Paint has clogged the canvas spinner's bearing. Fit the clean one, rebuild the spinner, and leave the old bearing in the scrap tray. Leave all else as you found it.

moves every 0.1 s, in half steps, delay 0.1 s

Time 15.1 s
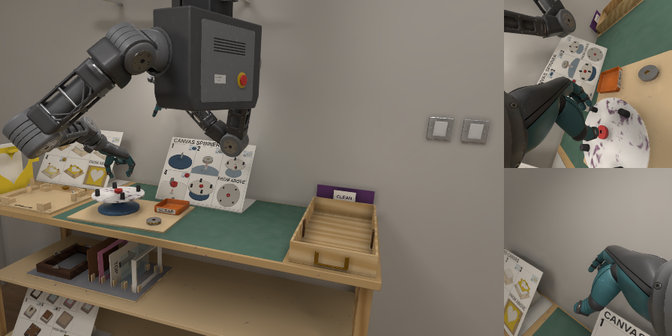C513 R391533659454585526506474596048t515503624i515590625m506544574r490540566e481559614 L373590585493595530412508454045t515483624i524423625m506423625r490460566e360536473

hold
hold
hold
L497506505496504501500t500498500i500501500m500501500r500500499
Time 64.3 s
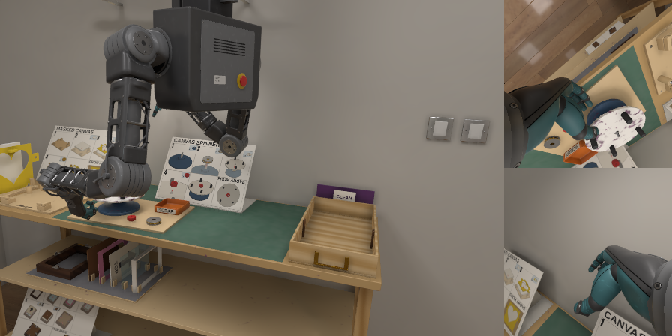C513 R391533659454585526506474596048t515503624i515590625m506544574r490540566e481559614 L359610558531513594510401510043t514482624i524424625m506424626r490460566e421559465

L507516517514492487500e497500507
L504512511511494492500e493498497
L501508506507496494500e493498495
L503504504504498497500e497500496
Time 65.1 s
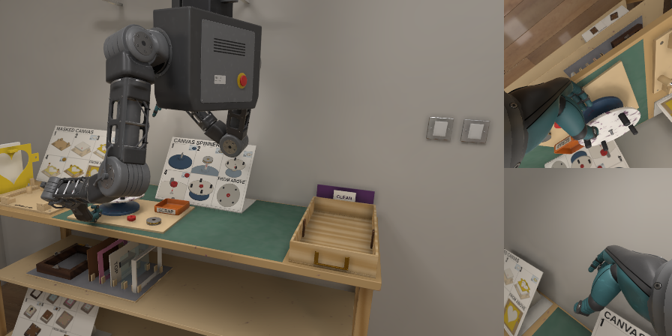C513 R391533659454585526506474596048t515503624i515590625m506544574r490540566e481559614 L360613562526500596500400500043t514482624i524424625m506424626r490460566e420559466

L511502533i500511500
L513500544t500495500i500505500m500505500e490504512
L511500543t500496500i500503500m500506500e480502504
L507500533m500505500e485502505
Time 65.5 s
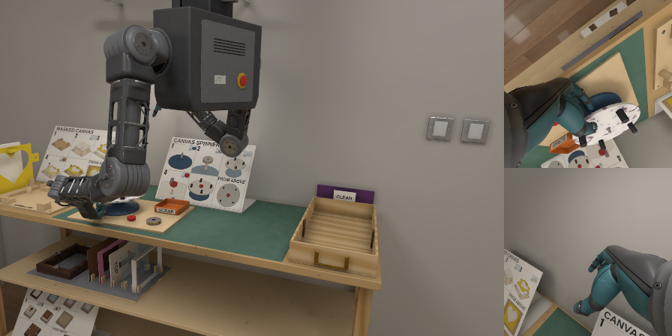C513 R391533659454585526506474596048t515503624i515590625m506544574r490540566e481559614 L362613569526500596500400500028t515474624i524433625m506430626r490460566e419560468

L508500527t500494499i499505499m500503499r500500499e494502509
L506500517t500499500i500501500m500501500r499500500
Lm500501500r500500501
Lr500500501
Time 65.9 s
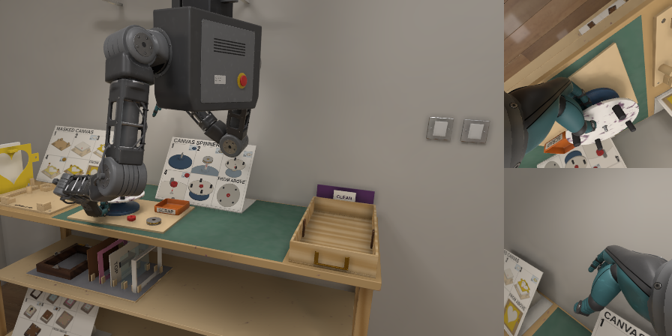C513 R391533659454585526506474596048t515503624i515590625m506544574r490540566e481559614 L363613573526500596500400500021t515471624i524435625m506434625r490460566e417560469

hold
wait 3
Lt500494500i500506500m500505500
L500500500500500502500
Li500506500m500505500
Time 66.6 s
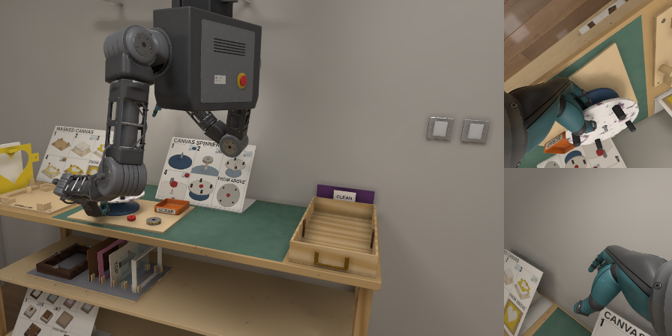C513 R391533659454585526506474596048t515503624i515590625m506544574r490540566e481559614 L363613573526500596500400500017t515469625i524437626m506437625r490460567e417560469

L502502500500500500500t500495500i500506500m500505500
Lt500495500i500506500m500505500
Lt500495500i500506500m500505500
Lt500495500m500505500
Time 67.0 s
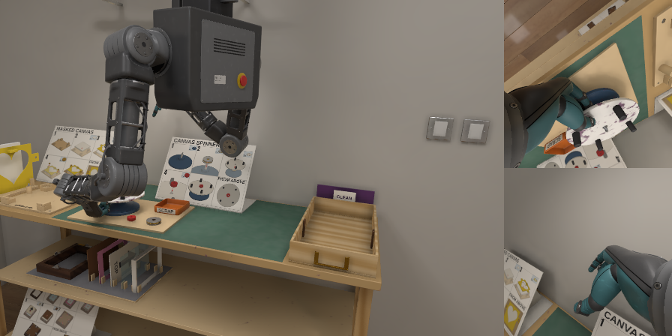C513 R391533659454585526506474596048t515503624i515590625m506544574r490540566e481559614 L364613573526500596501400500005t515463625i524444626m506443626r490460567e417560469

Lt500499500i499501499m500506500
Lt501490496i498507497m500504497r500500499
Lt503473488i496515494m499511493r500500497
L500498500506500499500t506458476i495521490m498517488
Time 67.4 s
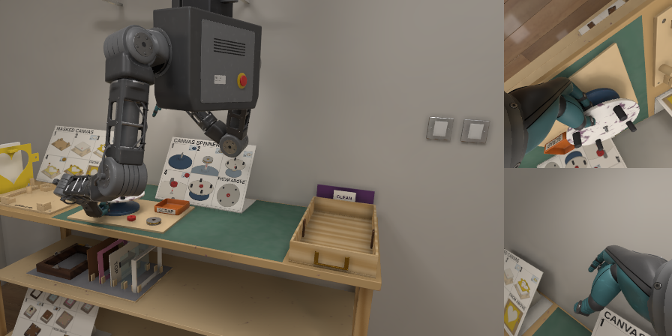C513 R391533659454585526506474596048t515503624i515590625m506544574r490540566e481559614 L364613573526500596501400500001t515462625i524446626m506445625r490460565e417560469

R500502498 L498496500510500498500t506457473i494524488m498520487r500500497
R497510486 L500496500511500496500r500500497
R494522473498498498500 L500496500511500496500t506458474r500500497
R491534455496496499500e517504493 L500496500512500498500r500500497
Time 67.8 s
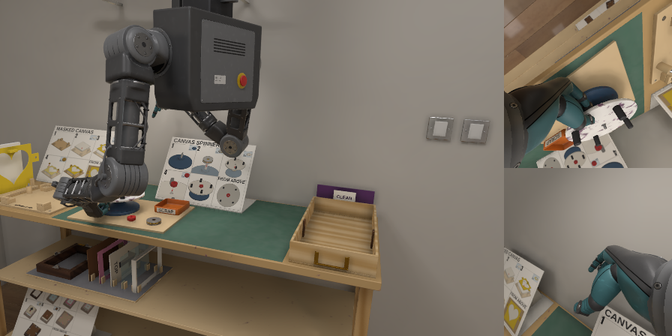C513 R390535657454585526506474596048t515503624i515590625m506544574r490540566e481559613 L364612573526493596498400493000t515461624i524446626m507446625r490460562e417561470

R488546443494496499500e523500503 L500492500512500498500r500499497e493498495
R488554433493496497500e523504491 L500482500509500496500e492498489
R487560425491496498500e519508472 L500472498507500496500m498519488r500499497
R484562422491494498500e516508468 L499462496506500499500
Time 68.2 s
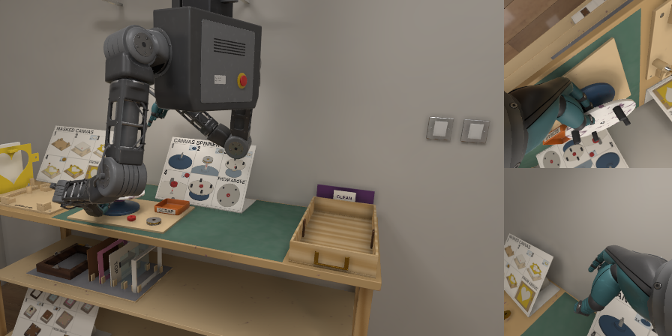C513 R387547642455587520502479598048t515503624i515590625m506544574r490540566e486561610 L363609573526486596496401486000t515461624i524447626m506446624r490459558e417560469

R484562422491494498500e513504483 L498458488
R484562422491494498500e511502494 L490466471m499519489r500499499
R484562422492496500500e509504484 L486480450
R486564421491496498500 L481490426
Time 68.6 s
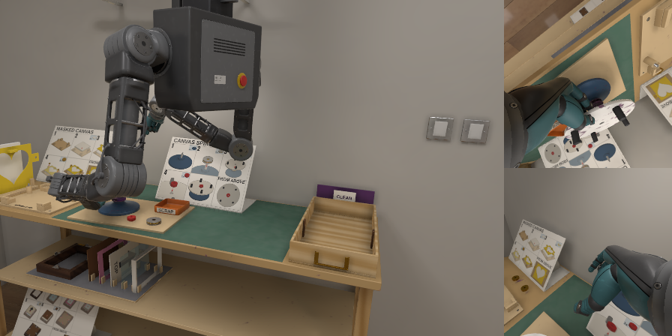C513 R384559627455588514498484599048t515503624i515590625m506544574r490540566e488561608 L362602569526485595496401486000t515461624i524447626m505446624r490458556e418559465

R486564419491494498500 L476494411
R484562422491494498500 L472494402
R484562422491494498500 L472494402
R485566426491494498500e500502471 L474494401
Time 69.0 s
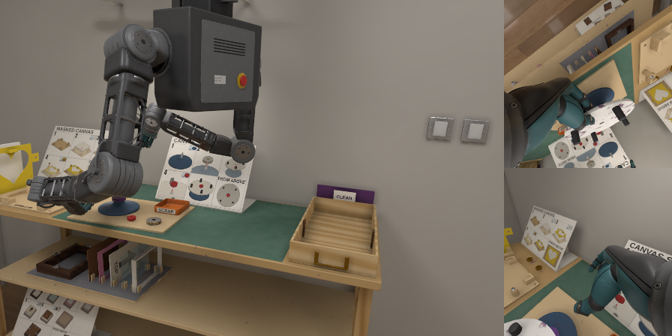C513 R381573610456590507494490599048t515503624i515590625m506544574r490540566e489562600 L357601549526485595496401486000t515461624i524447626m505446624r490458556e418556455

R486572431491494498500e502502477 L475494405
R489576445492494500500e501500485 L477494417
R492578459492496500500e498500513 L479496429
R495574476494496499500e497498523 L485498444
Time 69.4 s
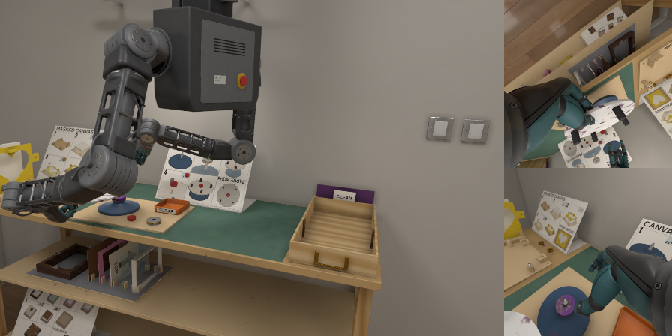C513 R378589596457590499490496599048t515503624i515590625m506544574r490540566e489563594 L352600530526485595496401486000t515461624i524447626m505446624r490458556e418551447

R498564490496496499500e501500514 L488498460
R501550496496496499500 L493498477
R500538498496498499500
R500520502 L500498502
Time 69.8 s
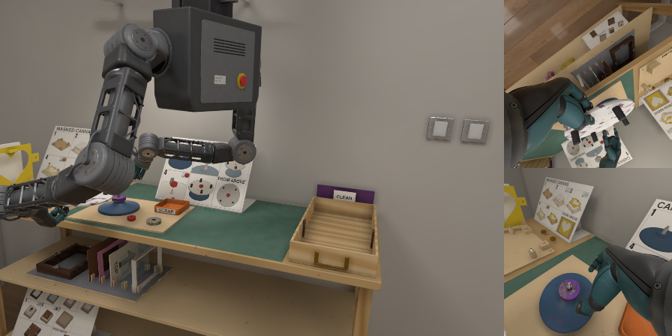C513 R378602594458591495488499599048t515503624i515590625m506544574r490540566e489563597 L350600522526485595496401485000t515461624i524447626m505446624r490458556e417549443

R500506500
hold
hold
R480506502t500505500i500497500
R464514501t500513500i501489500m500500498r500500498
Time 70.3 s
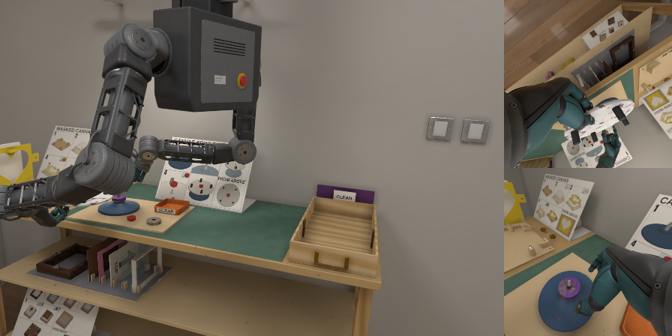C513 R378603594458591495488500599048t515503624i515590625m506544574r490540566e489563597 L350600523526485595496401485000t515461624i524447626m505446624r490458556e417549443

R455522499t500506500i500495500m501500500r500500499
R461530498t500499500i500501500m500500501r500500501
R473534499r500500501
R486536501i500503500
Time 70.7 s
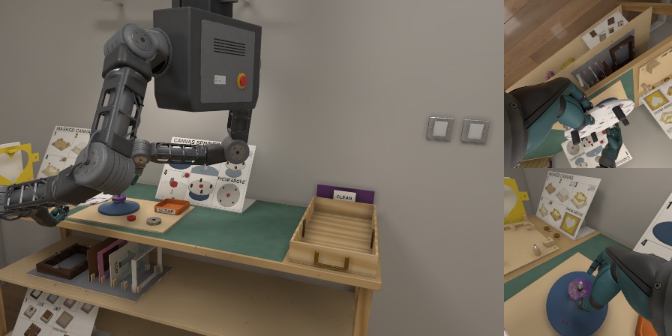C513 R369609594458591495488500599040t515510624i515585625m506543574r490540566e481563595 L350600523526485595496401485000t515461624i524447626m505446624r490458556e417549443

R494534499
R498530498
R500518500 Lt506457473m499518490r500499499
R500506500
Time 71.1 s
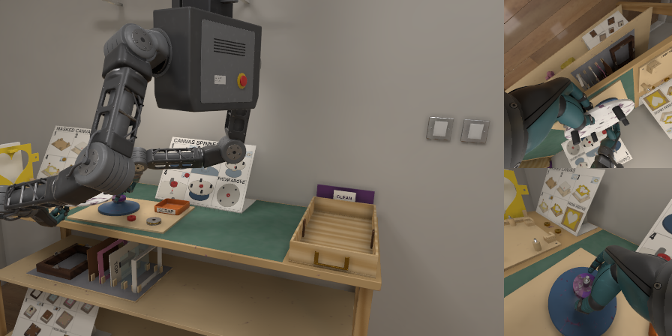C513 R368616593458591495487500599043t515507624i515587625m506544574r490540566e479562594 L350600523526485595496401485000t515461624i524447626m505446624r490458556e417549443

hold
hold
hold
hold
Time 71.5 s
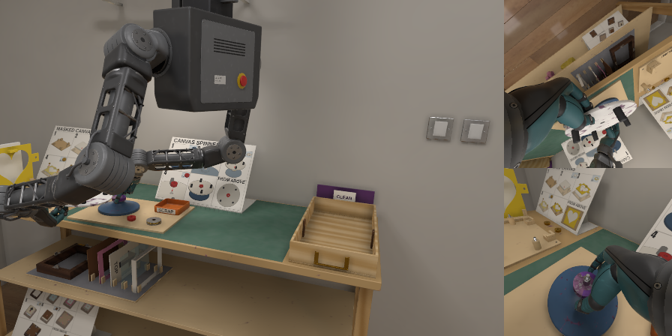C513 R368616594458591495487500599043t515507624i515587625m506544574r490540566e479562594 L350600523526485595496401485000t515461624i524447626m508446625r490457555e417549443

hold
R500498500t500512500i500488500e498498509
R500496500
R498496502t500512500i500489500
Rt500502500i500497500
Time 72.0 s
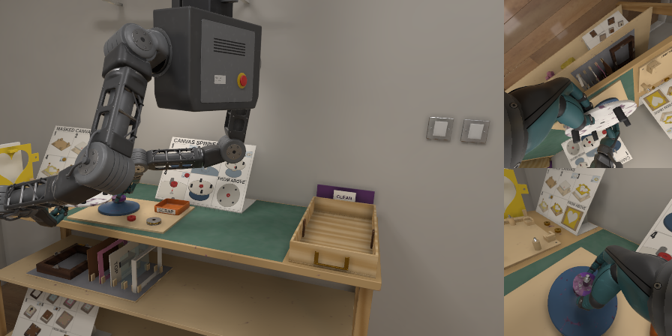C513 R368615594458591495488500599031t515515625i515579626m506544574r490540566e479562595 L350600523526485595496401485000t515461624i524447626m508446625r490457555e417549444

Rt501513498i502486498m500500497r500500498 Lt507457473i494522489m497519489
Rt502523495i503475494r500500497
Rt502526494i503473493m500500497
Rt503530493i503470492m500500497r500500497
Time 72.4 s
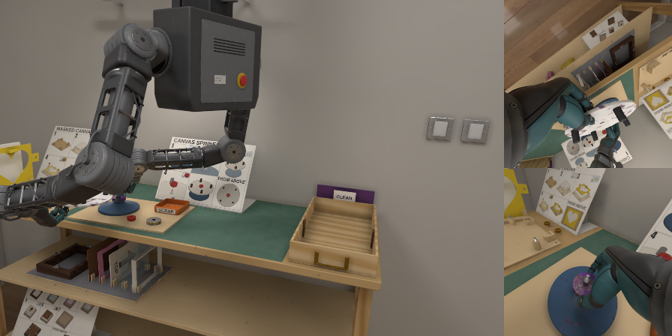C513 R368615594458591495488500599030t515516624i515577625m506544572r490540564e479562595 L350600523526485595496401485000t515461624i525447626m506446625r490457555e417549444

R500496500m500500497r500500497
R500484500m500500497
R500470500t503530492m500500497r500500497
R498458500
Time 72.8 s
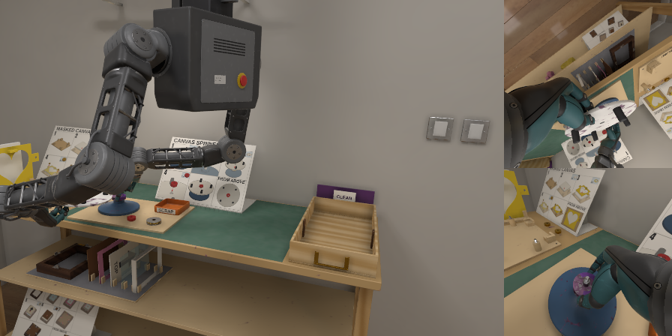C513 R368612593458591495487500599029t515516624i515577625m506544568r490540560e479562595 L350600523526485595496401485000t515461624i525447626m506446625r490457555e417549444

R500452502m500500497r500501497
R507448503
R519452502m500500497r500501498
R550472504
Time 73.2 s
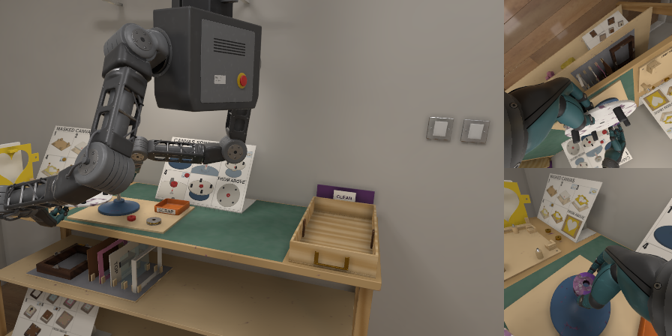C513 R369603594458591495488500599029t515516624i515577625m506544565r490541557e480562595 L350600523526485595496401485000t515461624i525447626m506446625r490457555e417549444

R583492508500502500500e576500521
R604504511m500501499r500501499e593496528
R607504513500502500500e599490525
R608506511500504500500e600482522 L498498500502500500500
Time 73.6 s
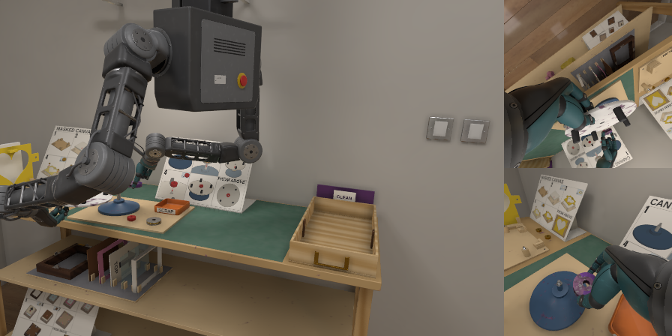C513 R387601596458591495488500599029t515516624i515577625m506544563r490542556e495562599 L350600523526485595496401485000t515461624i525447626m506446625r490457555e417549444

R608506511e599474525
R604508511500502498500e593468526
R596510511500502498500e585464526
R579522506500504500500e565466519
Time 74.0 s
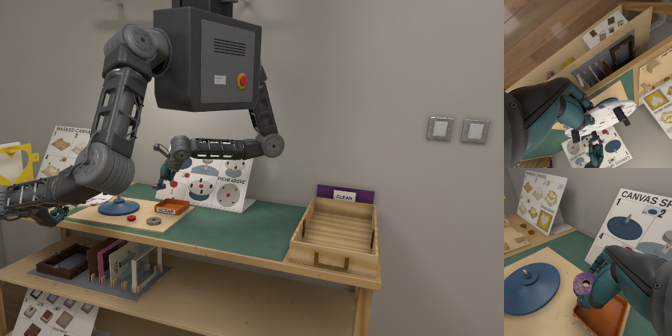C513 R410603598458591495490501600030t515516624i515577625m506545563r490542556e517557605 L350600523526485595496401485000t515461624i525447626m506446625r490457555e417549444

R558534505
R533540503502502500500
R513536502
R502522500
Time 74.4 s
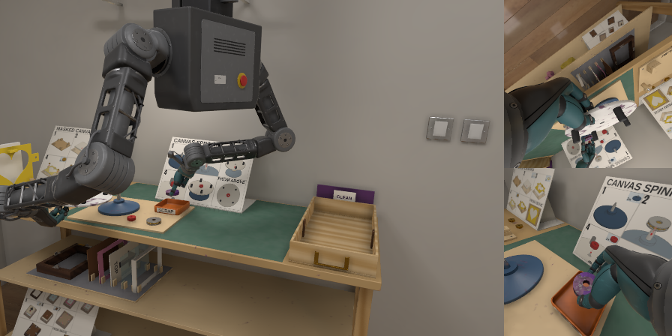C513 R421610599458591497492500600030t515516624i515577625m506545563r490542556e527551608 L350600523526485595496401485000t515461624i525447626m506446625r490457555e417549444

hold
hold
hold
R500512500498500498500 Lt508457472
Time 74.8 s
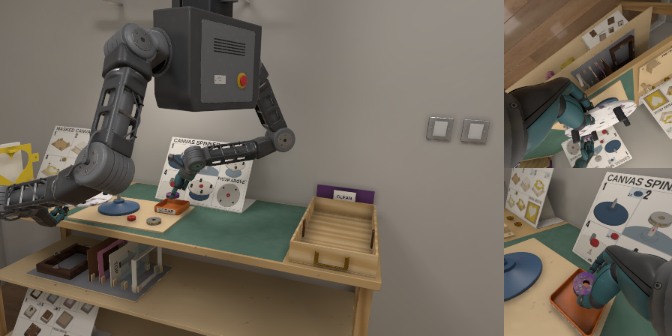C513 R421612599458591497492500600030t515516624i515577625m506545563r490542556e527552607 L350600523526485595496401485000t515461624i525447626m506446625r490457555e417549444

R500526500
R498534500498500498500
R500534500
R500532500500500498500
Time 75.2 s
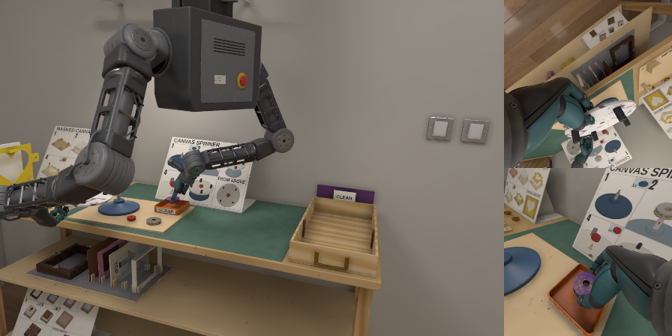C513 R421618599459591495492502600030t515516624i515577625m506545563r490542556e526552606 L350600523526485595496401485000t515461624i525447626m506446625r490457555e417549444

R500530500e490506500
R498526498e490504502
R500520500
R500510500
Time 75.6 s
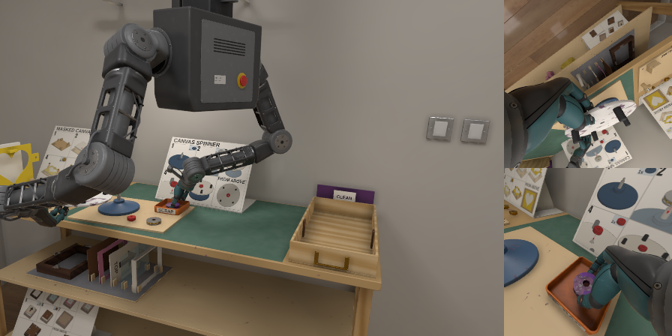C513 R421624599460591495492501600030t515516624i515577625m506545563r490542556e524553606 L350600523526485595496401485000t515461624i525447626m506446625r490457555e417549444

hold
hold
R502504500498502500500t502523495i502478495r500501500
Rt501508499i501492499r500501500
Rt500499500i500501500r500499500
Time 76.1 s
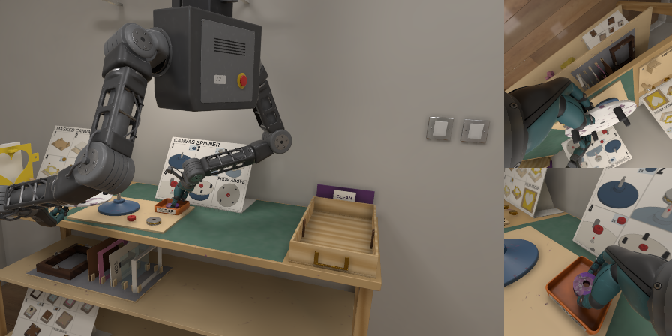C513 R421624599459591496493501600030t515516624i515577625m506545563r490543556e524553606 L350600523526485595496401485000t515461624i525447626m506446625r490457555e417549444

R502502500t500497500i500503500r500499500
R500484500t500496500i500506500
R500462502500498498500t501494500i500509500m500499505r500499504
R500436500i500505500m500498507r500499505
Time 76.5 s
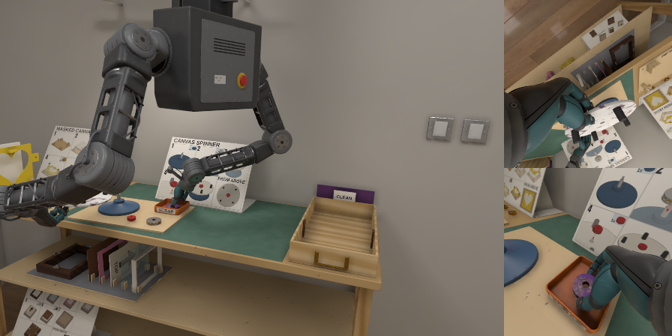C513 R421623599459591496493502600035t515512624i515580625m506545563r490542556e524553606 L350600523526485595496401485000t515461624i525447626m506446625r490457555e417549444

R500424488500498500500t500498500m500498508r500500507e511494506
R498448449500498502500i500499500m500500506r500499506e501504484
R499482413500496502500m500501504r500499505
R499502392500496502500t500501500m500501503
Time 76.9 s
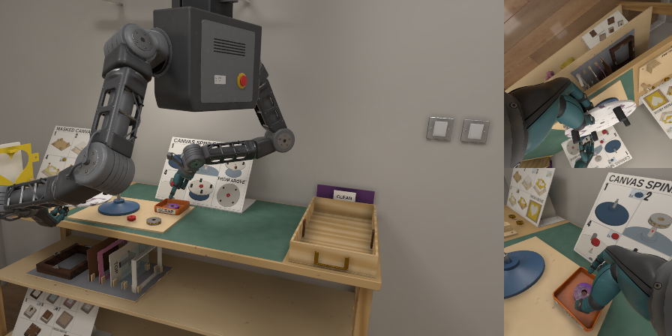C513 R421610592459591495491501600041t515508624i515585625m506543572r490541564e526553602 L350600523526485595496401485000t515461624i525447626m506446625r490457555e417549444

R499508394502496502500
R498508409
R499508423500498500500e484508460
R500506441
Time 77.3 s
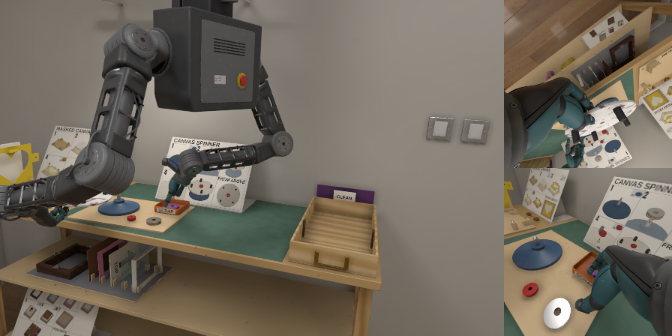C513 R420611573458591495489500599040t515509624i515584625m506544574r490540566e523555592 L350600523526485595496401485000t515461624i525447626m506446625r490457555e417549444

R500504459500498500500
R500504478
R498502492
hold
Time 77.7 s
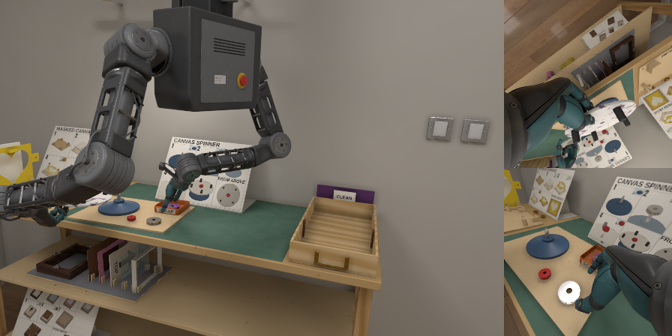C513 R420612563459591495488500599040t515509624i515584625m506544574r490540566e521556587 L350600522526485595496401485000t515461624i525447626m506446625r490457555e417549444

hold
R487510497t500498500i500502500
R474522495
R466530493i500502500
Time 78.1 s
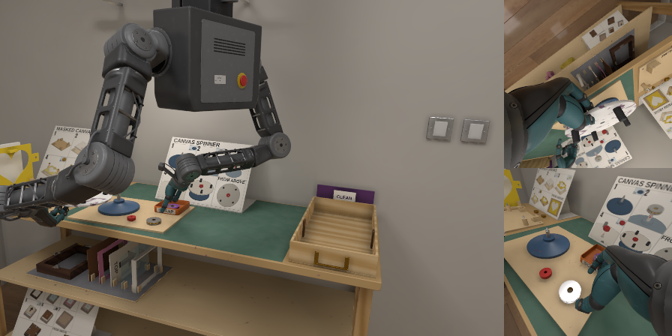C513 R419613563459591495487500599040t515509624i515585625m506544574r490540566e520557586 L350600523526485595496401485000t515461624i525447626m506446625r490457555e417549444

R466532493
R473534495
R483534497
R491532498
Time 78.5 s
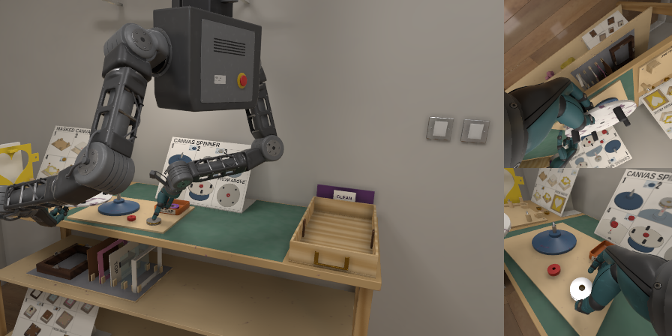C513 R413620561459591495488500599043t515507624i515586625m506544574r490540566e513559583 L350600523526485595496401485000t515461624i525447626m506446625r490457555e417549444

R496526499
R498514500
R498504500
hold
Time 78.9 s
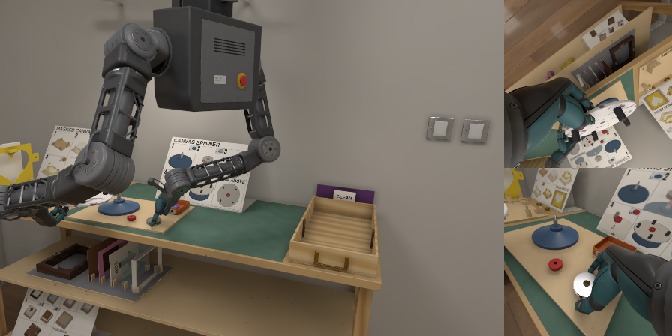C513 R411625561459591495487500599043t515507624i515586625m506544574r490540566e511559583 L350600523526485595496401485000t515461624i525447626m506446625r490457555e417549444

hold
R500500500500500502500
hold
hold
hold
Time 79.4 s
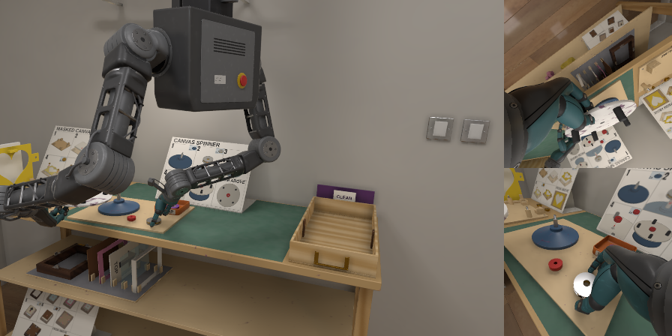C513 R411625561458591495487500599043t515507624i515586625m506544574r490540566e511559583 L350600523526485595496401485000t515461624i525447626m506446625r490457555e417549444

R500500502t500512500i500487500
hold
R500500502t500511500i500488500
Rt500502500i500497500 Lt509457473m498518490
Rt501513498i502486498m500500497r500500498
Rt502524495i503476494r500500497
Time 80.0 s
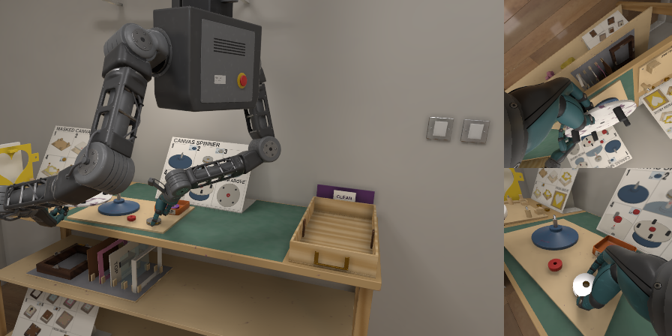C513 R411625562458591495487500599032t515514625i515578626m506544574r490540566e511559583 L350600523526485595496401485000t516461624i525447626m507446625r490457555e417549444

Rt502527494i503473493m500500497
R500500500t502529493i503470492m500500497r500500497
R500498500m500500497r500500497
R500484500t503529493m500500497
